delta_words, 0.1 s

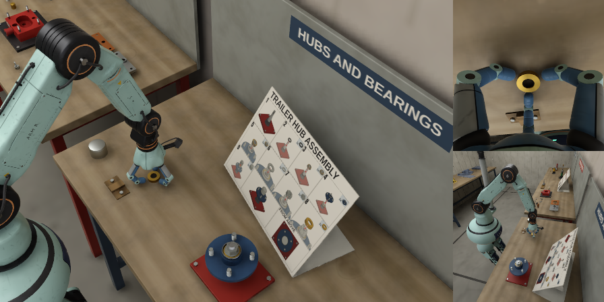R -228 1242 1002, 0 100 0, -9 0 -100, 47, tips 0 -32 133, 28 16 133, -27 16 132. Base. Camera 1242, -1 75 67, 100 1 0

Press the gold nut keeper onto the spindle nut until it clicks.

R down 2 tipaway 0 close 1t500499500i500500500m500501500
